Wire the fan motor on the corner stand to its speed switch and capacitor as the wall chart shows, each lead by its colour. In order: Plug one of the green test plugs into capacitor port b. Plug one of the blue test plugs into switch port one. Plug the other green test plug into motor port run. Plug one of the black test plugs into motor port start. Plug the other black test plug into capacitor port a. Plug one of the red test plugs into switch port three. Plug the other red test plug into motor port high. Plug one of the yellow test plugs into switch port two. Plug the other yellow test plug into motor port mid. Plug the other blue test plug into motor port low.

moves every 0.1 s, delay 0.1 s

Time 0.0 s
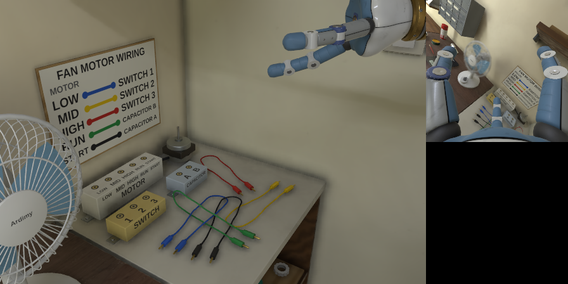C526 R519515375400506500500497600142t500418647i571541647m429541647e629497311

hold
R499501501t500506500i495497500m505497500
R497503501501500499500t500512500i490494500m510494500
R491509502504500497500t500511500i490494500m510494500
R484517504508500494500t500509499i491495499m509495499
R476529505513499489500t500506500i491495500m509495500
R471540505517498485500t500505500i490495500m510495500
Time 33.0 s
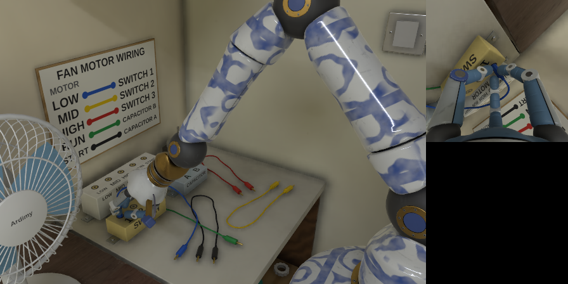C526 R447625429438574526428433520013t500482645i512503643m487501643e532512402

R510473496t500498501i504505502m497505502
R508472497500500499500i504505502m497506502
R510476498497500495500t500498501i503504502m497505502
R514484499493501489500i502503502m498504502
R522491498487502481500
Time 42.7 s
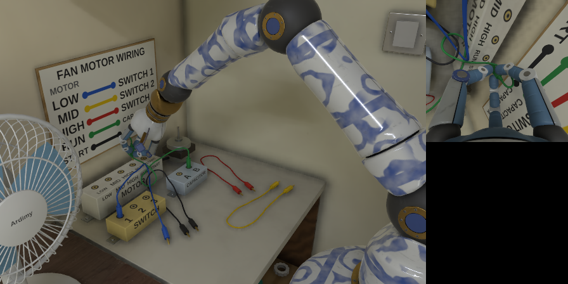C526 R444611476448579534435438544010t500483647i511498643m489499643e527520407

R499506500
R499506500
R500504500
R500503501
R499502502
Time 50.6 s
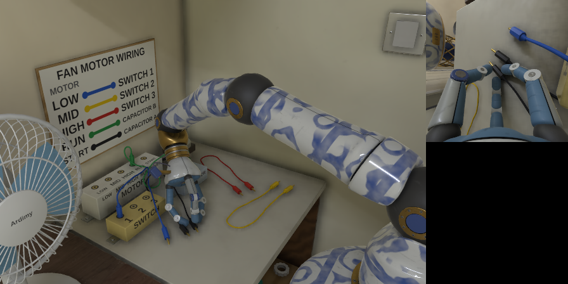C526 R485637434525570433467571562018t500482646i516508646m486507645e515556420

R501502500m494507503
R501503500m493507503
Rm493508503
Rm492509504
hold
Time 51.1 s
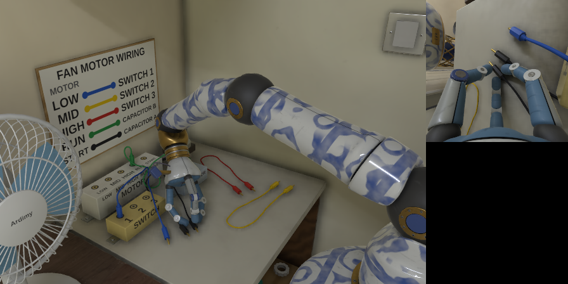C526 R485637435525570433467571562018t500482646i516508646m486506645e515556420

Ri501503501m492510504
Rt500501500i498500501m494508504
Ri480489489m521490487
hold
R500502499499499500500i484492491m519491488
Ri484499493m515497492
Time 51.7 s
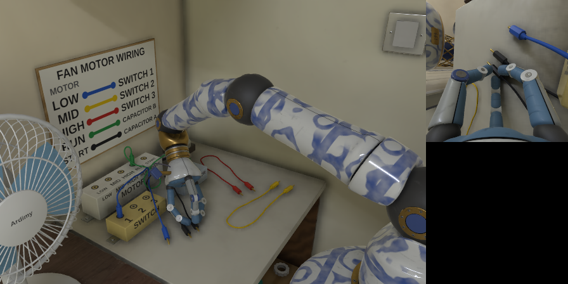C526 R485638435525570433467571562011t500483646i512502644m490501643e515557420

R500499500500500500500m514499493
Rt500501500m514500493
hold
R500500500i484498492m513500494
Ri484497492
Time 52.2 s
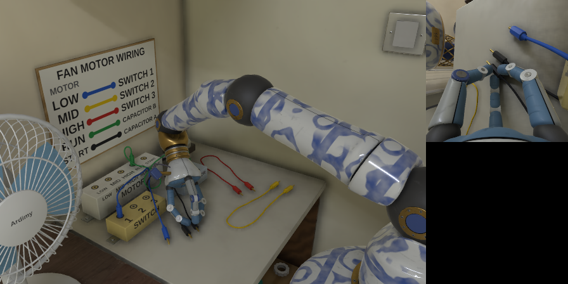C526 R485637434525569433467572561010t500483647i512503645m490500642e515557420

hold
hold
Ri487497495m515497493
Ri478493486m522494485
Ri478493485
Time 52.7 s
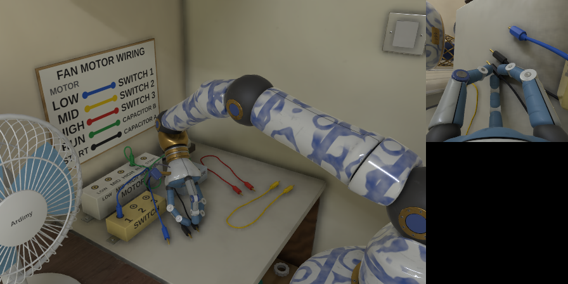C526 R485638434525569433467572561010t500483647i513502645m491500643e515557420

Rm521496486
Ri478496486
Ri479496487
Rt500501499
hold
hold
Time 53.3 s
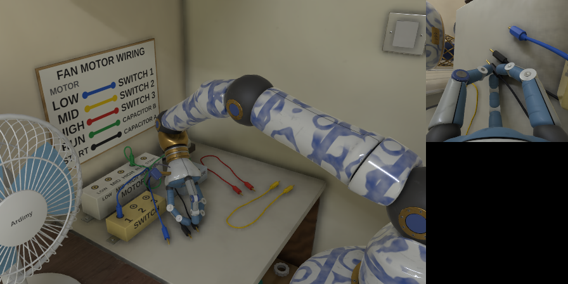C526 R485638434525569433467572561010t500483647i512500644m491498642e515557420

hold
R500498500
R500494500
R500486500
R500478500
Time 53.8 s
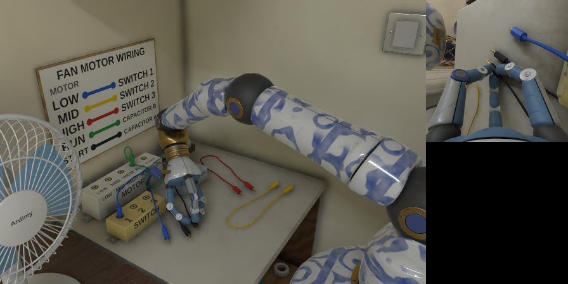C526 R485636434525569433467572561010t500482646i512500644m491498642e515556420

R499470501501500501500
R498463504503500502500
R492459512509499506500
R486459521517498512500
R478459531525497518500
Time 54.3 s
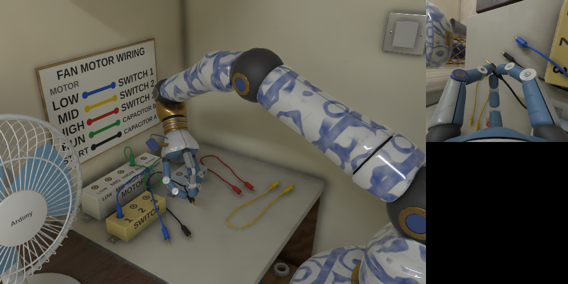C526 R482618438521577440461563568010t500482646i512500644m491498642e517544417

R474460539532497522500
R470464543536496523500
R469471544538496524500
R469482545540496523500
R469490546541496523500
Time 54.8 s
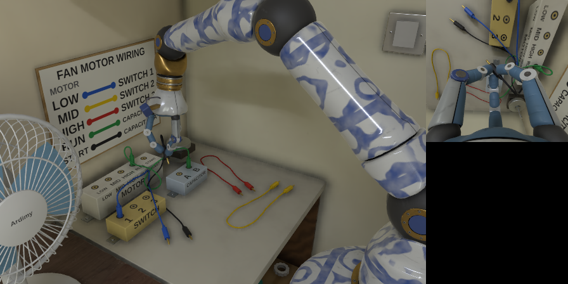C526 R466601462485599497444494583010t500482646i512500644m491498642e525520404

R469497543539496521500
R472502540537497519500
R478510531530498515500
R485517521521498510500
R492523511512499505500
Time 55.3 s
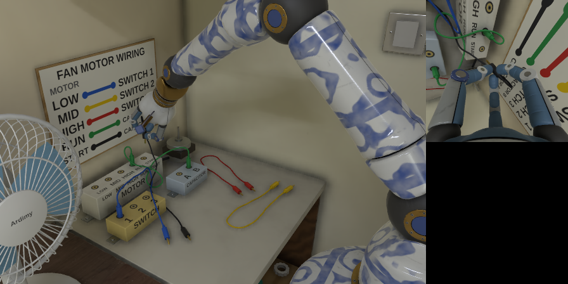C526 R452601483455574550452433556010t500482646i512500644m491498642e526514398

R498525504505500503500
R500520500
R501513500
R500507500
hold
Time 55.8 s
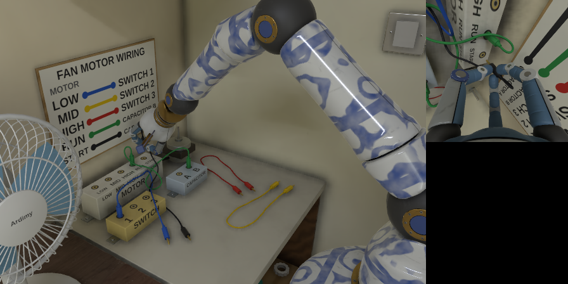C526 R451610485452568555454427551010t500482646i512500644m491498642e524519402

hold
hold
R500501500
R500503500500500499500
R499505500
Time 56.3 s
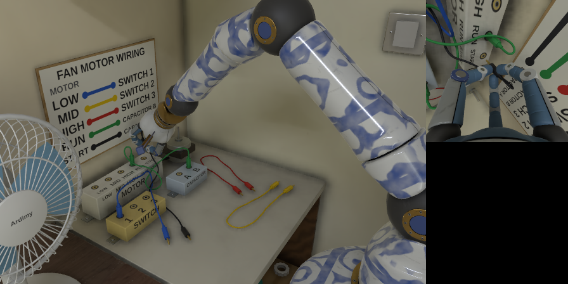C526 R450611486453568555454427551010t500482646i512500644m491498642e524519402

R499506500501500499500
R499506500
R499506500500500499500
R500504501
R500503502
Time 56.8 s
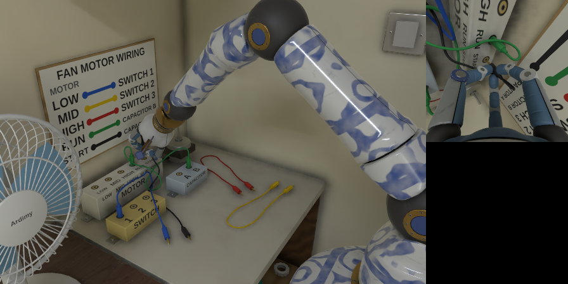C526 R450614486454569556452428550010t500482646i512500644m491498642e521521402

R500501503
R499501503
R499502502
R500504500
R501506499
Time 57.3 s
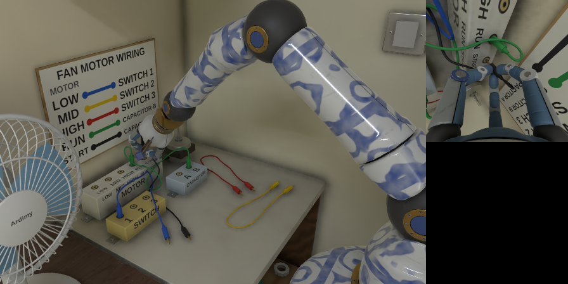C526 R450615487454569556452428550010t500482646i512500644m491498642e521522403

R500506500
R500505500
hold
R500500500
hold
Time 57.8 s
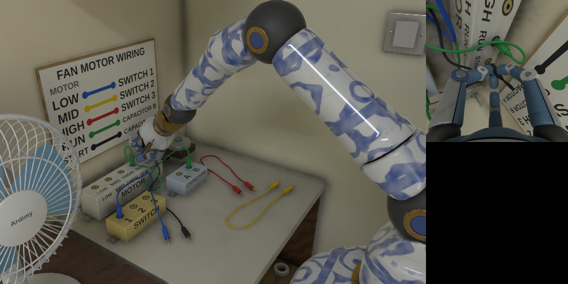C526 R450616487454569556453428550010t500483646i512501644m491498642e521523403

hold
hold
hold
hold
R499504501
R499507501
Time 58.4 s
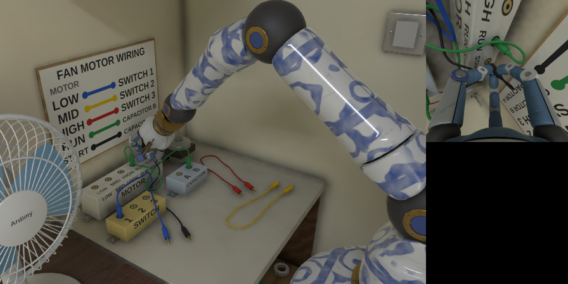C526 R450616487454569556452428550010t500483646i512501644m491498642e521523403

R499508500
R499506501
Rt500500501
hold
R500505501
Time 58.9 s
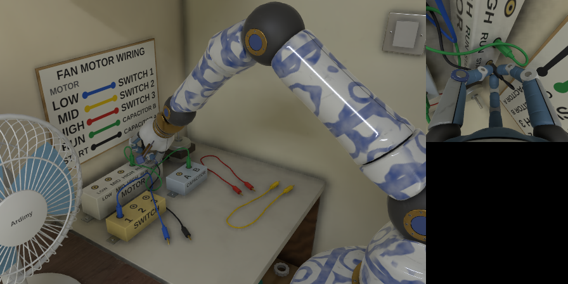C526 R450617487454569556453428550010t500483646i512501644m491499642e520524404

Rt500499501
hold
Rt500499501
hold
R499507500
R500509500
R500511500
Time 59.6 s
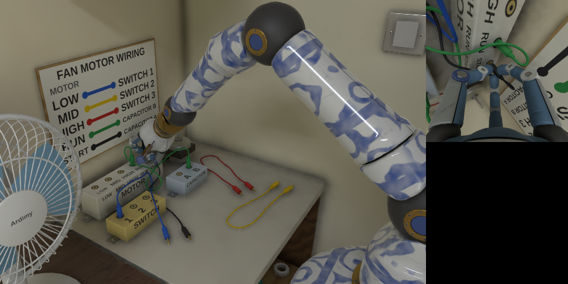C526 R450618487454569556453427550010t500483647i512502644m491499642e521524404

R501512500
Rt500500499
R500511502
R499509502
R499509501t500497500
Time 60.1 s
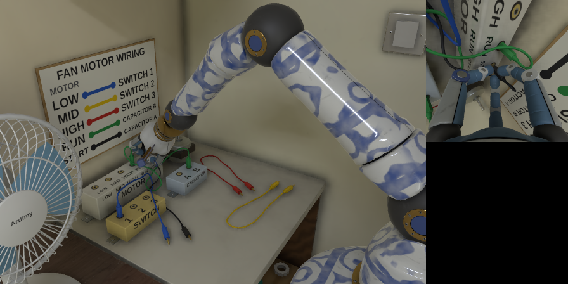C526 R450619486453568556453427549009t500484646i511503643m490500642e520524405

R499510501
R499510500t500496502
R500510500
R500511501
Rt500497502
Rt500496503
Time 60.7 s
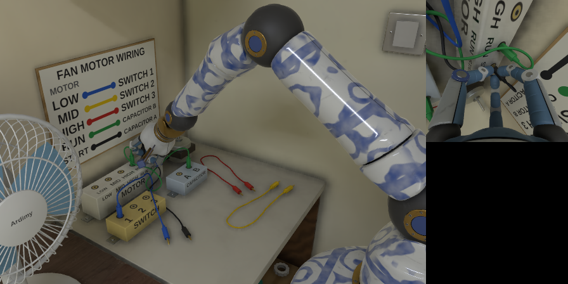C526 R450620486453568556453427549008t500485645i511503643m490501643e520525405

R500510501t500494504
Rt500492504
R500509501t500495501i501504503m501504501
R500504501t500494501i507508505m491510505
R500499502498500498500t500493501i508509505m490511505
R498493504494500495500t500491503i506508504m490511505
R498490504488500491500t500492502i504505502m497504501
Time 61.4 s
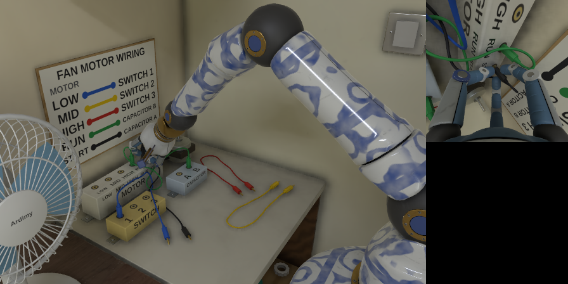C526 R450620486454570555452428550017t500485645i516509647m485508646e520524404

R497493503485500489500t500496501m501499499
R497497503485500489500t500501500i498498499m503497499
R498498503485500488500t500503499i495495497m503497498
R498499503484499488500t500508497i488491494m509494496
R498499504484499489500t500512495i483489491m515491492
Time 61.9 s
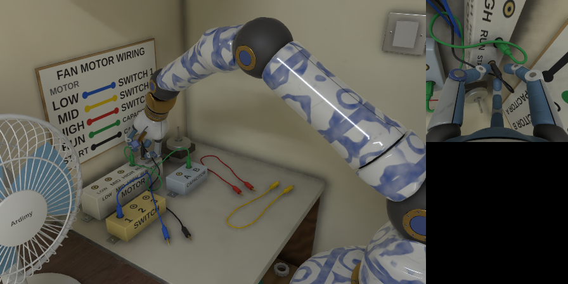C526 R449617487469588535441453566025t500480647i517511647m483510647e517531408

R499500504486500490500
R500499502491500494500t500505498i492496496m506496497
Rt500499501i501501501m497502502
Rt500498501i502502502m495503503
R501500500500500500500m496502502
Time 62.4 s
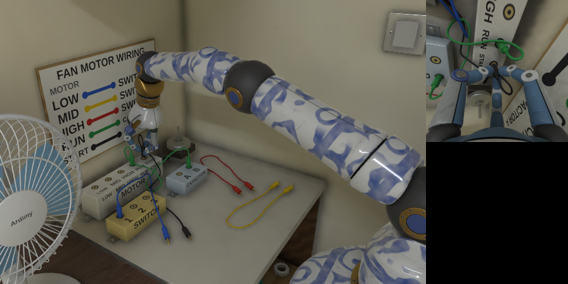C526 R449617488482597516435476572010t500484645i511506644m490506644e514550417

hold
hold
R500500499t500501501i501500501m501500501
R500501498t500503501m503499501
Rt500504500i501500500
